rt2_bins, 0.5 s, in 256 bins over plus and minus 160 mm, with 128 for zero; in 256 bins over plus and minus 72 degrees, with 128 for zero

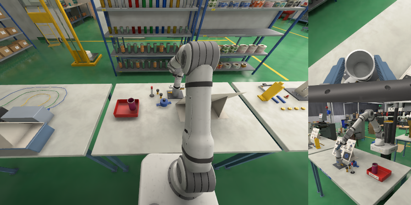R 763 -67 1093, 54 -38 -75, -58 -81 -1, 58. Base. Head 0 49. Camera 2 150 1604, 66 0 -75, 0 -100 0

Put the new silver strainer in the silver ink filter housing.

0 128 128 100 128 128 128 143 128 128 128 128 128
